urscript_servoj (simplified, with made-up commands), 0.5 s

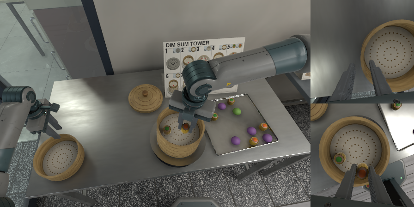R joints 121 -3 -95 100 -60 79 -58, 417 149 226, 0 -1 -100, -39 -92 1, 28. L joints 85 87 -78 87 89 -97 -81, 464 701 95, 0 0 -100, -99 -16 0, 34. Torso joints 580. Base. Camera 122 256 802, 57 1 -82, 0 -100 -1
right: servoj([2.1182, -0.0460, -1.6568, 1.7525, -1.0453, 1.3832, -1.0161])
right: rq_move(198)
left: servoj([1.4851, 1.5119, -1.3617, 1.5146, 1.5572, -1.6951, -1.4089])
left: rq_move(187)
set_torso([0.580])
set_base([0.000, 0.000, 0.0000])

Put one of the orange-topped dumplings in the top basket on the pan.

right: servoj([2.1103, -0.1219, -1.6438, 1.7071, -1.0525, 1.3761, -1.0039])
right: rq_move(202)
set_base([0.000, 0.000, 0.0001])
